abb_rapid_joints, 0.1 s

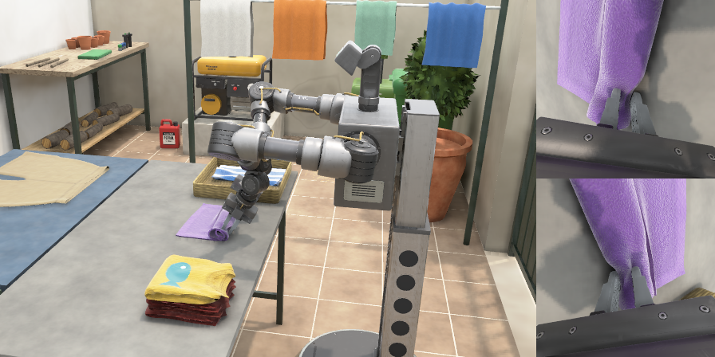R joints 96 11 -120 117 -65 -35 105, 508 -100 25, 47 5 -88, 88 -3 47, 19. L joints 97 3 -121 115 -67 -34 112, 496 63 24, 48 -4 -88, -88 -2 -48, 17. Torso joints 689. Base. Camera 62 1799 923, 16 -92 -37, -98 -17 1
T_ROB_R: MoveAbsJ [96.2,10.9,-120.0,117.0,-65.4,-35.2,104.9], vmax, fine, tool0;
T_ROB_R: g_MoveTo 19.2;
T_ROB_L: MoveAbsJ [97.3,2.9,-121.4,115.4,-66.7,-33.6,112.3], vmax, fine, tool0;
T_ROB_L: g_MoveTo 17.0;
Set_torso [688.8];
Set_base [0.0,0.0,0.0];

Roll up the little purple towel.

T_ROB_R: MoveAbsJ [95.3,9.8,-121.2,117.8,-66.5,-39.7,107.5], vmax, fine, tool0;
T_ROB_R: g_MoveTo 12.1;
T_ROB_L: MoveAbsJ [96.6,1.6,-122.7,116.1,-68.0,-37.7,115.3], vmax, fine, tool0;
T_ROB_L: g_MoveTo 11.4;
